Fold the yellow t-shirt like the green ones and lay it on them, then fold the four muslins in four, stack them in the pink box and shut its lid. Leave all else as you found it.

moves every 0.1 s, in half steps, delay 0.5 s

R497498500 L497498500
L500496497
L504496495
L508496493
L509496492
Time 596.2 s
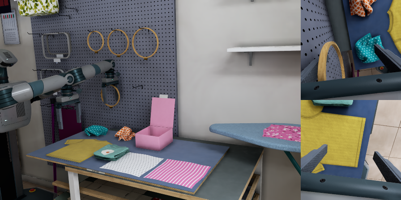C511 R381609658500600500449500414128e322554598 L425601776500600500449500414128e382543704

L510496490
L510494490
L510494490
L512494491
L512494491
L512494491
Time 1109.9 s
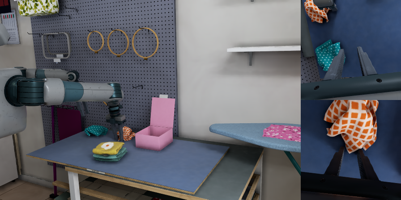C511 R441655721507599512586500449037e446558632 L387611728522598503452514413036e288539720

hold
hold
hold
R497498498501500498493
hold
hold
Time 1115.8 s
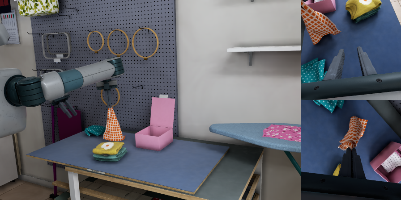C511 R430597714504600508599495510002e451525627 L371609711561574472451508413036e246558718

R468440469497470500500 L490500480488502486500
R467442468497470500500 L493498480488502486500
R467444468497470500500 L495498479488502486500
R465444467497470500500 L494498481487502483500
R463446466497472500500 L495498484487502483500
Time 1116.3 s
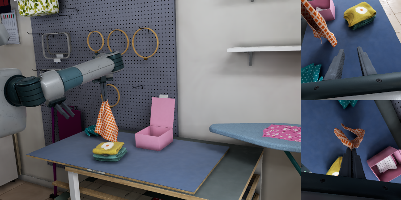C511 R423585710503600506595495531002e451518625 L368609708569564466451506413036e238564715

R463448463496472502500 L495498484489502484500
R463448463496474502500 L495498484488502486500
R462452460496474502500e494476495 L496498485488502486500
R461454462496474502500e492472494 L495498486488500486500
R461454462497476500500 L495498486491500486500
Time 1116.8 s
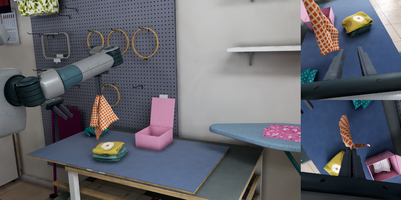C511 R417574704502600505587496549002e450512623 L367609704574554460450504413036e234570712

R462458460497476500500 L495498486491500486500
R462460460497478500500 L497498488489502487500
R464464461496478502500 L498498489491502488500e500524490
R466470462496478502500 L499498487491502488500e500524490
R467472463496480502500 L500498490491502488503e500524490
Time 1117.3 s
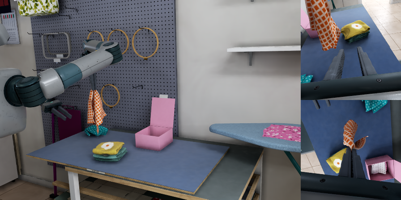C511 R410564697501600503577498564002e450507621 L366609702578543455450502414036e231576709

R467476463497480500500 L500500490491500488500
R469478465500482500500 L500498490493500490503
R472480464500482500500 L500498490494500491500
R473482465500484500500 L502498491496500489500
R477486468499484502500 L504498491494500491500
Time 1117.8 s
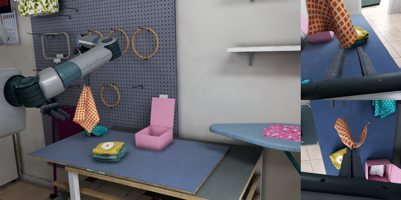C511 R403557690500600501566499575002e449503620 L365609700581533452449501414036e229581706

R477488471499486502500 L504500491494500491500
R484492478
hold
hold
hold
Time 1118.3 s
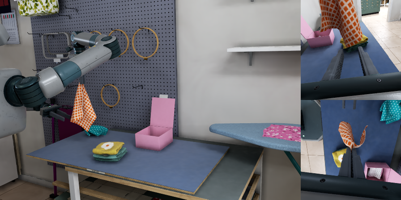C511 R397553684500600500557500582002e449501618 L365609698583525450449500414040e229586704

hold
hold
hold
R501498496 L501498496
L504498495
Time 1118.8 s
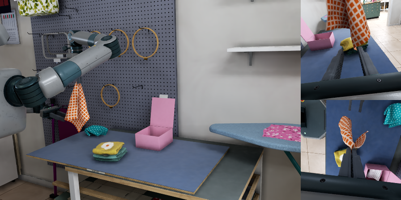C511 R394552681500600500552501586002e449500618 L365609697584521450449500414040e229589702

hold
hold
hold
hold
hold
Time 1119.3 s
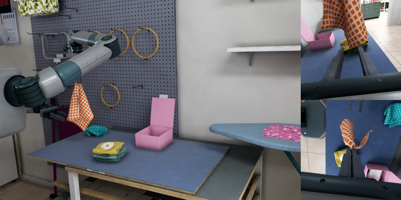C511 R394552681500600499551501586002e449500618 L365609697584520450449500414040e229589702

hold
hold
hold
hold
hold
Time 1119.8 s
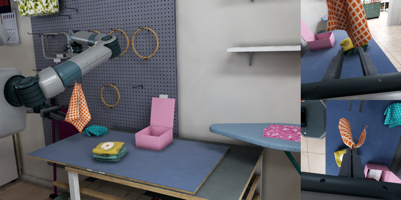C511 R394552680500600499551501586002e449500618 L366609697584520450449500414040e229589702

hold
hold
hold
hold
hold
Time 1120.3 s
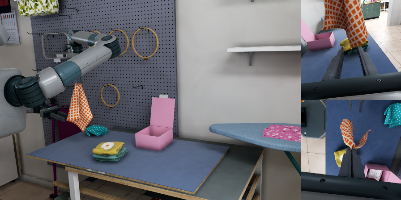C511 R394552680500600500552501586002e449500618 L366609697584520450449500414040e229589702

hold
hold
hold
hold
hold
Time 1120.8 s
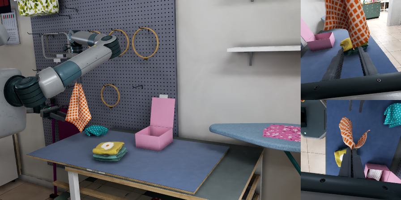C511 R394552680500600500552501586002e449500618 L366609697584520450449500414040e229589702

hold
hold
hold
hold
hold
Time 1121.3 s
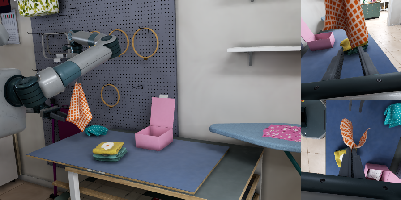C511 R394552680500600500552501586002e449500618 L366609697584520450449500414040e229589702

hold
hold
hold
hold
hold
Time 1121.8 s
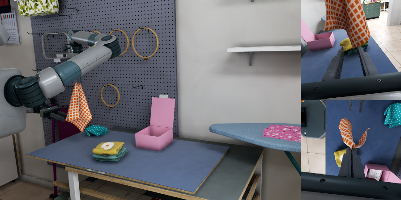C511 R394552680500600500552501586002e449500618 L366609697584520450449500414040e229589702

hold
hold
hold
hold
hold
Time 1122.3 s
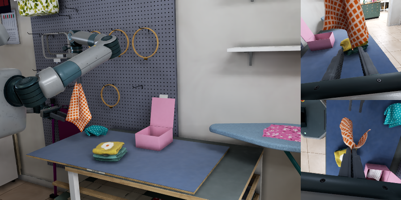C511 R394552680500600500552501586002e449500618 L366609697584520450449500414040e229589702

hold
hold
hold
hold
hold
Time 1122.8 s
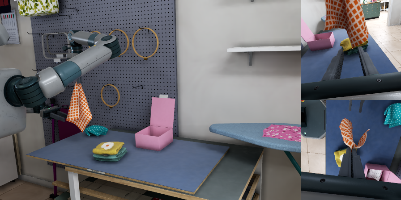C511 R394552680500600500552501586002e449500618 L366609697584520450449500414040e229589702

hold
hold
hold
hold
hold
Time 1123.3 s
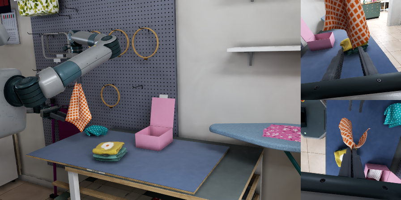C511 R394552680500600500552501586002e449500618 L366609697584520450449500414040e229589702

hold
hold
hold
hold
hold
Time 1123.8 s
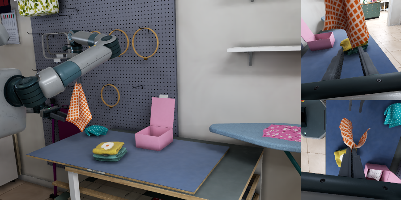C511 R394552680500600500552501586002e449500618 L366609697584520450449500414040e229589702

hold
hold
hold
hold
hold
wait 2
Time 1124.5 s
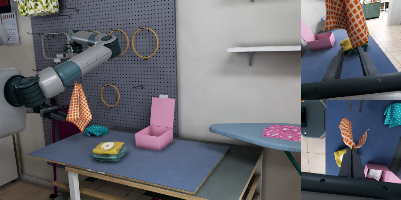C511 R394552680500600500552501586002e449500618 L366609697584520450449500414040e229589702

hold
hold
hold
hold
hold
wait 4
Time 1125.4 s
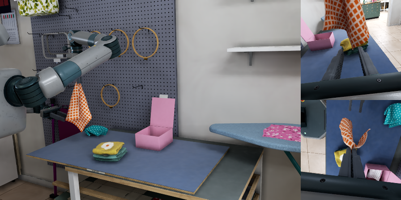C511 R394552680500600500552501586002e449500618 L366609697584520450449500414040e229589702

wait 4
R501498496501496498500 L500496497503500500500
R501498496501490498500 L498494499
R501498496501486498500 L497492498504500498500
R500498497500484500500 L497490498505500496500
R500500497500484500500 L497490498505500496500
R500500497500482500500 L498490499506500495500
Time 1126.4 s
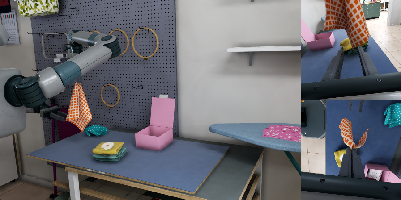C511 R394552680500600500551501586002e449500618 L366609697584520450449500414040e229589702

R500498497500480500500 L497490500506500495500
R500498497502478501500e502504501 L496488499506500495500
R501498498502476501500 L496488499506500495500
R502498497502476501500 L496488499506500495500
R501498496500476500500 L496488499508500496500
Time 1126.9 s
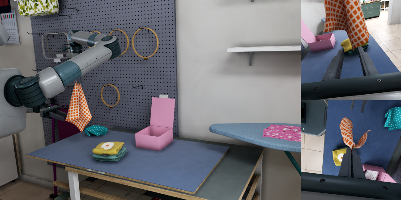C511 R394552680500600500544500590002e449501618 L365608697584520450449503414040e228588702

R501498496500474500500 L496486499508500496500
R500498497500474500500 L496484499509500494500
R501498498500472500500 L496484499508500493500
R501498498500472500500 L496486499508500493500
R502498497500472500500 L496486499508500493500
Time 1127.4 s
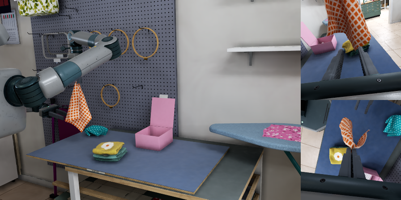C511 R394552680500600500530500595002e450501618 L364606698585520451449509414040e227588701

R501498496500472500500 L496486499509500494500
R501500496500472500500 L496484499509500494500
R500500497500472500500 L496484499509500494500
R500500497500472500500 L496486499508500493500
R500498497503472500500e499502502 L496486499508500493500
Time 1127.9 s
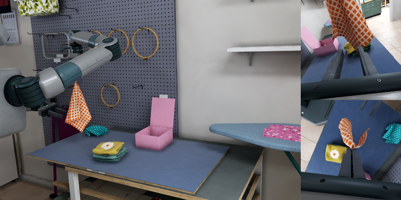C511 R394552681500600500512500599002e450503619 L363604698586519452449515415040e226588701

R501498496503474500500e499490494 L496486499506500495500e497494500
R501496496502474501500e499482492 L496486499508500496500
R501496496500476500500 L494486498508500496500
R500498497500476500500e497490498 L495488496508502496500
R501498498500476500500 L496488499506502495500
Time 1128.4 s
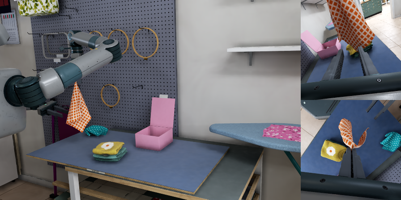C511 R394552681500600500494500600002e450505620 L362601698587518453450522416040e224588700

R501498498500478500500 L497488500506500495500
R502498497500478500500 L497488500506500495500
R501500496500480500500 L497488498506500495500
R501500496500482500500 L497490498506500495500
R500498497500484500500 L498490496505500496500
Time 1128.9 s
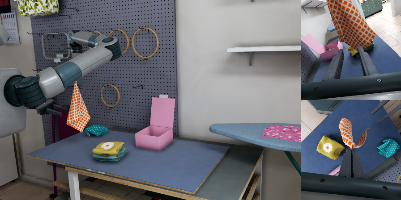C511 R394552680500600500477500597002e450502619 L361599699587518454451528417040e223587700

R500498497502486501500 L498492499
R500498497502490501500 L500492497504500498500
hold
hold
hold
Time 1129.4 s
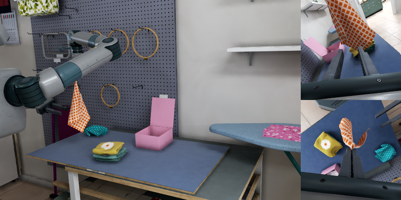C511 R394552680500600500464500593002e450503619 L361597699588517455452532419040e222587700

hold
hold
hold
hold
hold
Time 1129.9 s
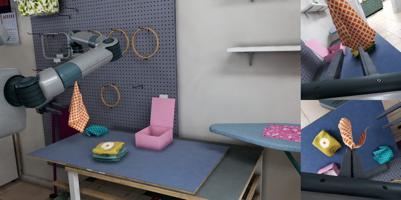C511 R394552680499600501459499591002e450503619 L360597699588516455452535419040e222587699

hold
hold
hold
hold
hold
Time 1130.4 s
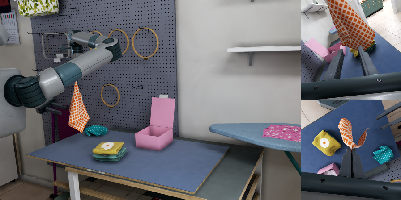C511 R394552680499600501459499591002e450503619 L360597699588516455452535419040e222587699

hold
hold
hold
hold
hold
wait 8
